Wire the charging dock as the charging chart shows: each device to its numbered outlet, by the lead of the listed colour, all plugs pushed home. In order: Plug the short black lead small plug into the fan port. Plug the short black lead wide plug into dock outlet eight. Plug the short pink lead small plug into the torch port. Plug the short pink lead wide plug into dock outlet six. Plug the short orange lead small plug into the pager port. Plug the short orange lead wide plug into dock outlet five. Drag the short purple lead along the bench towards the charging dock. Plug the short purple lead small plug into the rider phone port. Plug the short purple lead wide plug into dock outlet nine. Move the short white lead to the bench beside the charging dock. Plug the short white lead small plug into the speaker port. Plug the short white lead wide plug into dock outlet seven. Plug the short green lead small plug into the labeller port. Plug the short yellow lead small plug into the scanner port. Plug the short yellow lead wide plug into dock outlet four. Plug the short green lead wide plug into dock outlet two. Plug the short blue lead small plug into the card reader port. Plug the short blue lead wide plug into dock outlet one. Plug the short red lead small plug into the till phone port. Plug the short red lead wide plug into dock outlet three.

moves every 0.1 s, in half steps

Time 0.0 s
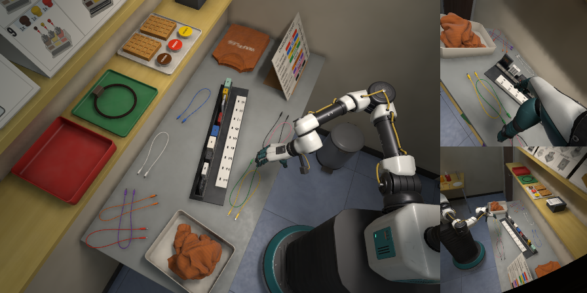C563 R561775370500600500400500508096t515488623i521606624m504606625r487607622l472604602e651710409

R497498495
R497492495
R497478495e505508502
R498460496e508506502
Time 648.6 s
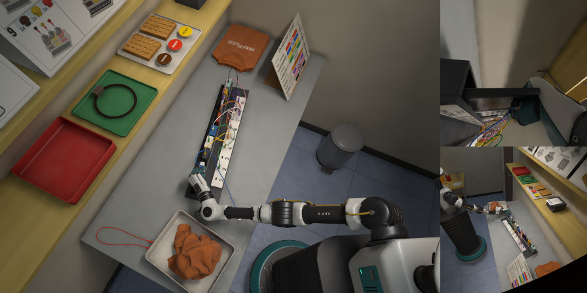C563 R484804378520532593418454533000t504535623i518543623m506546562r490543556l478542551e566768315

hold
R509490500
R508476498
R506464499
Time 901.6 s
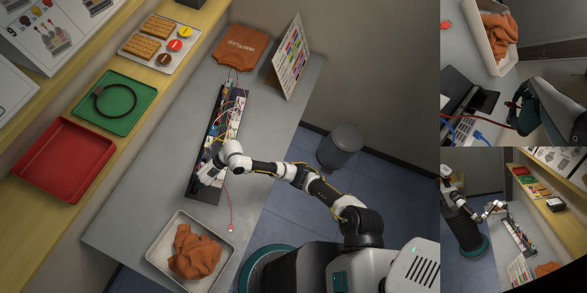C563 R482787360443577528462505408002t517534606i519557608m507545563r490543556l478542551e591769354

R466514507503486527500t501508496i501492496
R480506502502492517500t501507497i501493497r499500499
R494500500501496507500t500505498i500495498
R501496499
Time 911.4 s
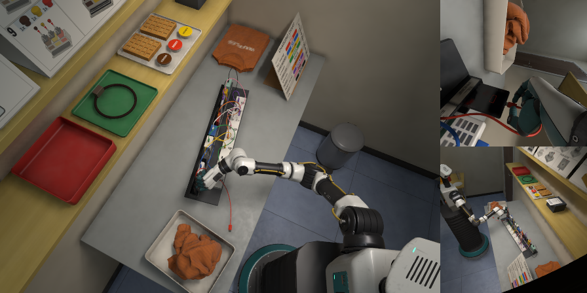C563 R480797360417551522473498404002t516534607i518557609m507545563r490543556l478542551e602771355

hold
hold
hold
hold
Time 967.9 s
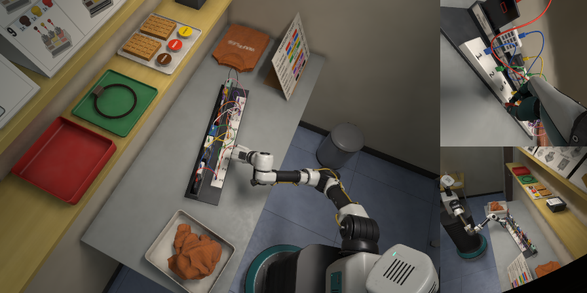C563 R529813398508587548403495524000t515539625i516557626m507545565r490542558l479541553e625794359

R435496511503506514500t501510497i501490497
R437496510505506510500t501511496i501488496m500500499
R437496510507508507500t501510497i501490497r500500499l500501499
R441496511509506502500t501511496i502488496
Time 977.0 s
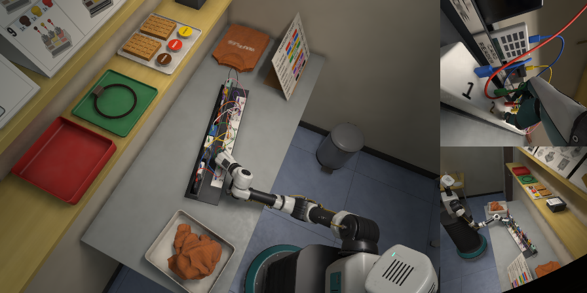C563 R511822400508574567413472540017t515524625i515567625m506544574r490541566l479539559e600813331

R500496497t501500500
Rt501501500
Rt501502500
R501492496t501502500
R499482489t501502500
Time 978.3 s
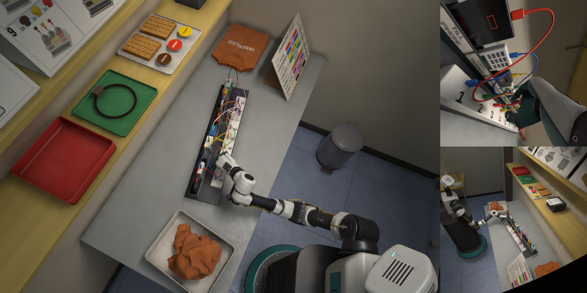C563 R513809391508573568413472541014t515527625i515567625m506544574r490540566l479539559e598814327

R509470478
R506480487
hold
hold
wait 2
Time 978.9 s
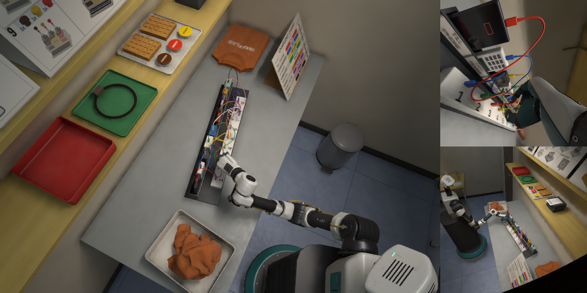C563 R513807389508573568413472541014t515527625i515567625m506544574r490540566l479539559e597814326

R526474486499504504500
R553454475496508507500
R574444473499512507500
R581446479500514506500
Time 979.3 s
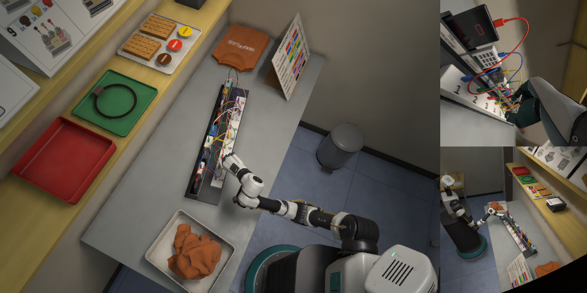C563 R522800385508574566416469545014t515527625i515567625m506544574r490540566l479539559e601815327

R583452492503516500500
R587454503506518497500
R587462514508520491500
R585468523512522487500
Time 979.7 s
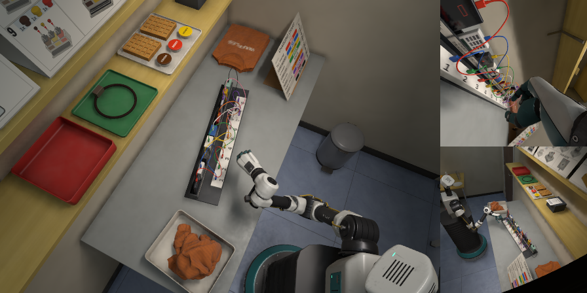C563 R539792386516572568421468553014t515527625i515567625m506544574r490540566l479539559e611813335

R581476536513524482500
R578482545515526478500
R577484552514528475500
R573486553516528474500
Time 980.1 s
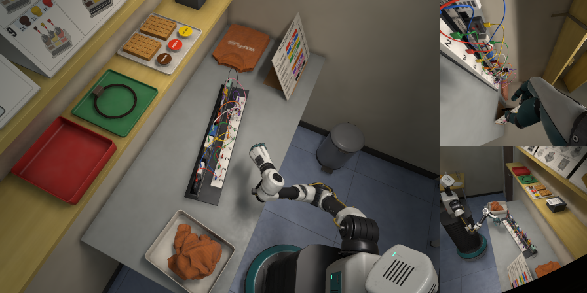C563 R555788394537562569427473563014t515527625i515567625m506544574r490540566l479539559e621805348

R572488552517528475500
R567488551517528475500
R559490543515524478500
R544492532512520481500
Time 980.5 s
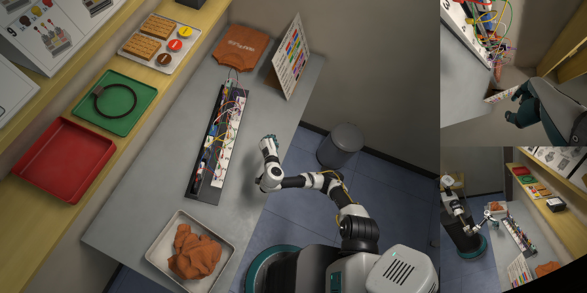C563 R569786405558546567435477573014t515527625i515567625m506544574r490540566l479539559e631794358

R525494517508512488500
hold
hold
hold
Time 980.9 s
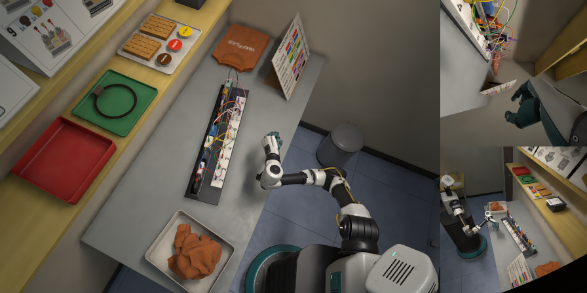C563 R573785407564541565438478575014t515527625i515567625m506544574r490540566l479539559e632792360

hold
hold
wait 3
R497498497
hold
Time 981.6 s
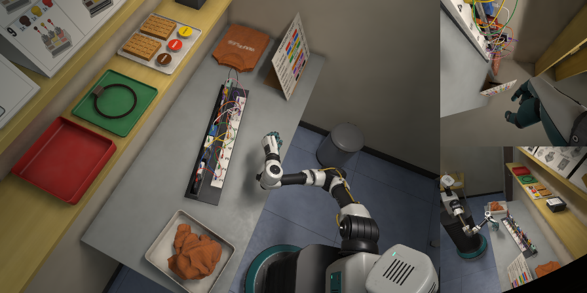C563 R573785407564541565438478575014t515527625i515567625m506544574r490540566l479539559e632792360

hold
hold
R524500503517504491500t500488500i500512501
R547504508530508482500t500483500i500517501
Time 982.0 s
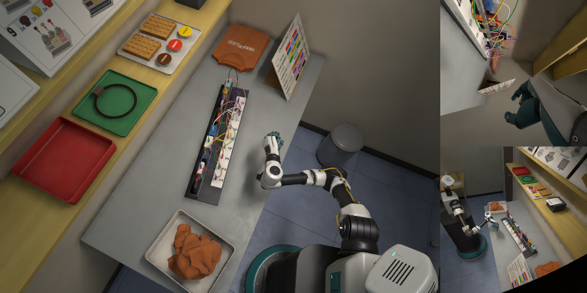C563 R575785408567534566439475575022t515522625i515573626m506544574r490540566l479539559e633792360

R559506510536508476500t500484500i500515500
R547504508529506480500
R529500504519504488500
hold
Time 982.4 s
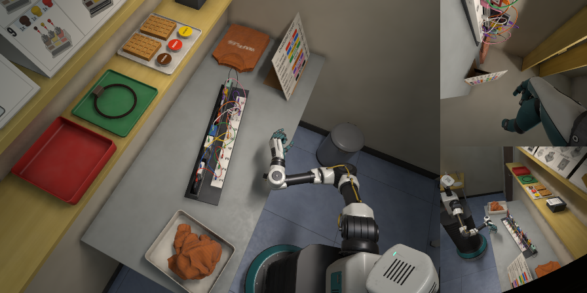C563 R584786410572515568438469572040t515509625i515584625m506544574r490540566l479539559e642787361

R499496499501500499500
R497498497
hold
hold
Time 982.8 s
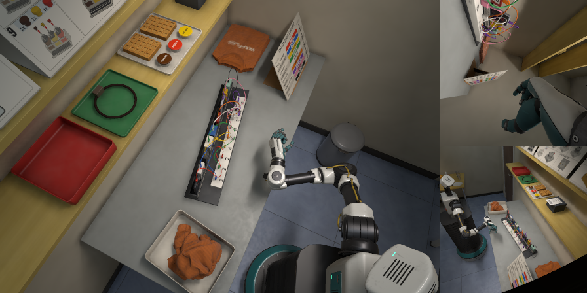C563 R584786410572515568438470572040t515509625i515584625m506544574r490540566l479539559e643786361

hold
hold
hold
hold
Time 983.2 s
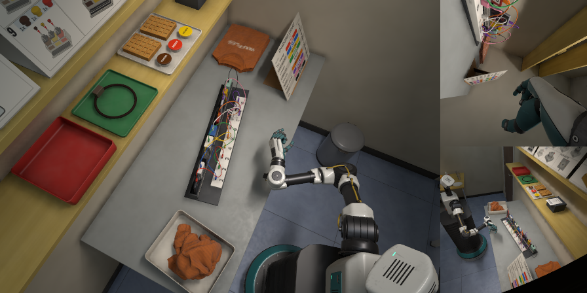C563 R584786410572515568438470572040t515509625i515584625m506544574r490540566l479539559e643786361

hold
hold
hold
hold
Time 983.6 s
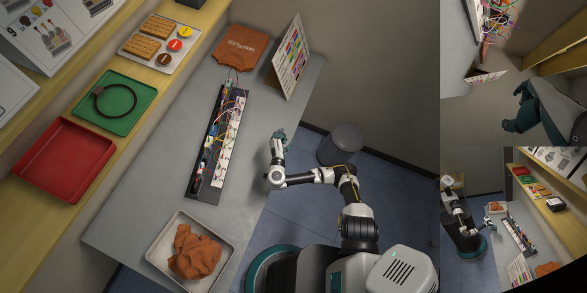C563 R584786410572515568438470572040t515509625i515584625m506544574r490540566l479539559e643786361

done
